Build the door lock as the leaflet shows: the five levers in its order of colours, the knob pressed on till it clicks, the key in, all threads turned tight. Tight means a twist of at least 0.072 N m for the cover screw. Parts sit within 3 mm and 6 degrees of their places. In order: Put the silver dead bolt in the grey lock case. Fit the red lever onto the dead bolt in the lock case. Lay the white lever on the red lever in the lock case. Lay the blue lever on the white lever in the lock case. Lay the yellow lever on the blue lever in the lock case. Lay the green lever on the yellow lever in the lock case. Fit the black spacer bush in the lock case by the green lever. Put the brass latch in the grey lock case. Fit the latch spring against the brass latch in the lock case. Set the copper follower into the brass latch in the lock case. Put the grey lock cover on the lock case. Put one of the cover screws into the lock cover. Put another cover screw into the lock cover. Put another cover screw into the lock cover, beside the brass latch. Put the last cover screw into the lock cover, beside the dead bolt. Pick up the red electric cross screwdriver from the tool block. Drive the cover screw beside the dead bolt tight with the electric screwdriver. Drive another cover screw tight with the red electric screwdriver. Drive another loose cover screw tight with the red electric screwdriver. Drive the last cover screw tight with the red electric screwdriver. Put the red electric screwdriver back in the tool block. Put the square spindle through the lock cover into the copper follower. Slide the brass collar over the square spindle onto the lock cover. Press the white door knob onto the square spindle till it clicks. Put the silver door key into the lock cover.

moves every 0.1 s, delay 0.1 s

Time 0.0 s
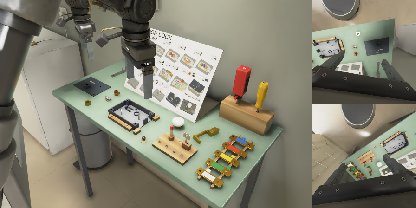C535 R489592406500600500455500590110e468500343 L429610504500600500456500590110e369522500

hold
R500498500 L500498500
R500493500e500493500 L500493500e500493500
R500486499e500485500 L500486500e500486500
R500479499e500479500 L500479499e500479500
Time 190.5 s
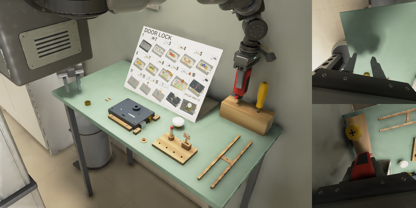C535 R581624463500600500433500426047e547528418 L406655505500600500588500547042e368549539

hold
hold
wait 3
R500501500
hold
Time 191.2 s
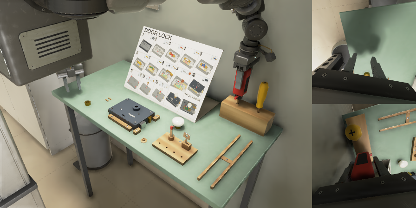C535 R581624463500600500433500426056e547527418 L406655505500600500588500547042e368549539

hold
hold
R500494500
R500487500
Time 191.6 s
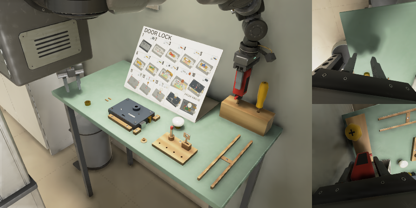C535 R581624463500600500433500426056e547528418 L406655505500600500588500547042e368549539

R500476500
R499468500
R498462499
R496465497500500500496
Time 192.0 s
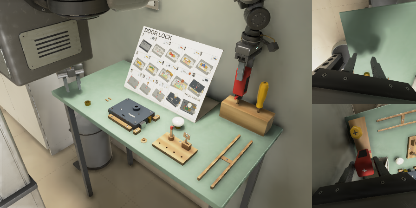C535 R581614463500600500433500426056e549521416 L406655505500600500588500547042e368549539

R489471494
R480480489500500500491
R469488484
R460495479500500501489
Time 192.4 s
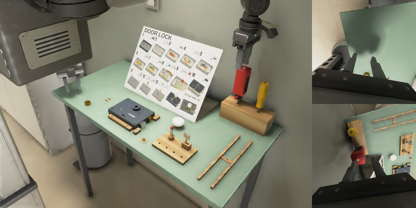C535 R575603460501600500433501426043e553511408 L406655505500600500588500547042e368549539

R451507474
R445520471499500500492
R440532469
R439538469500500501496
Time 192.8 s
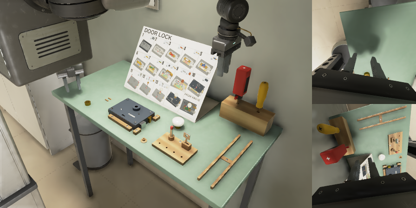C535 R554607449501600500433501426024e559511396 L406655505500600500588500547042e368549539

R439540469
R441540469
R447540472e495531507
R454540476
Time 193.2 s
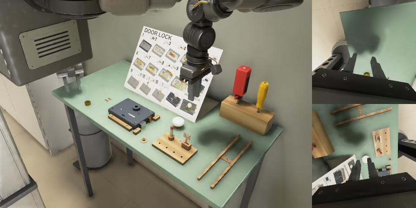C535 R529624436500600500433500426020e560524392 L406655505500600500588500547042e368549539

R464538481
R472536486
R483526491
R491517495
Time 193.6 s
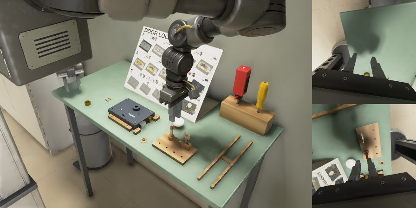C535 R515641429500600500433500426020e556540396 L406655505500600500588500547042e368549539

R497508498
hold
hold
hold
hold
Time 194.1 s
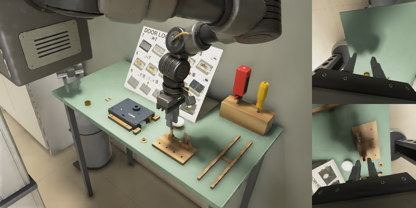C535 R514643428500600500433500426020e556541396 L406655505500600500588500547042e368549539

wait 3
R500503500
R500507499501501500500
R500516499
R500522499
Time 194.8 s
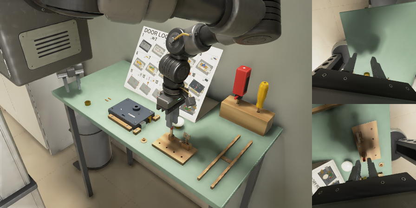C535 R514644428500600500432500426020e555542395 L406655505500600500588500547042e368549539

R499517500
R500507500
hold
hold
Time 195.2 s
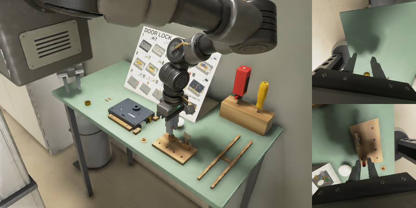C535 R514650428500600501432500427020e554547395 L406655505500600500588500547042e368549539

R500499500500500500480
hold
hold
hold
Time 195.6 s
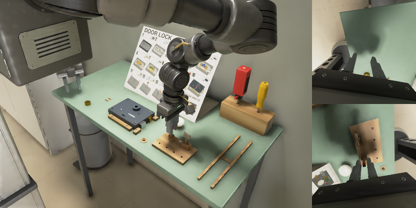C535 R514650428500600501432500427010e554547395 L406655505500600500588500547042e368549539

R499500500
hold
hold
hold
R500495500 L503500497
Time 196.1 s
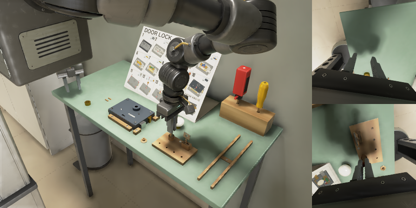C535 R514650428500600501432500427007e554547395 L406655505500600500588500547042e368549539

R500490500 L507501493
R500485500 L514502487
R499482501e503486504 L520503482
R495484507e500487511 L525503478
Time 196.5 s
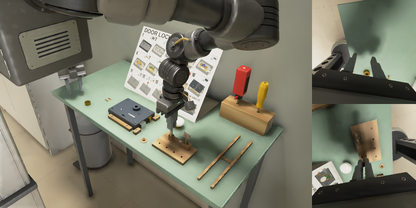C535 R514646428500600501432501427008e555545395 L410656501500600500589500547042e371551539

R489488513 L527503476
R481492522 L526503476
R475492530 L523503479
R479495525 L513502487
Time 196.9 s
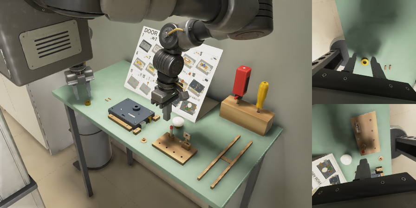C535 R508641435500600501432500427000e553541402 L421657491500600500588500547042e386556536

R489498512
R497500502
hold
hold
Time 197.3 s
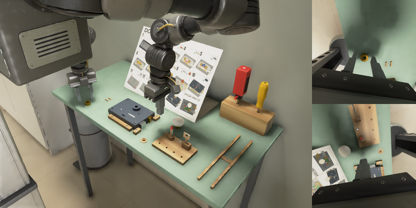C535 R504640440500600501432500427000e549542409 L423657489500600500588500547042e391558534

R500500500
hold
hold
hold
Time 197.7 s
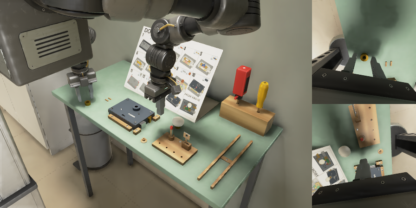C535 R504640440500600501432500427000e549542409 L423657489500600500588500547042e391558534

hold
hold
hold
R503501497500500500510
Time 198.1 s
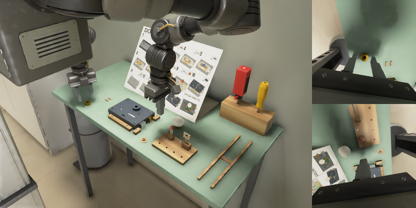C535 R504640440500600501432500427000e549542409 L423657489500600500588500547042e391558534

R507501492500500500511
R511503486
R514504482500500500509
R516504480
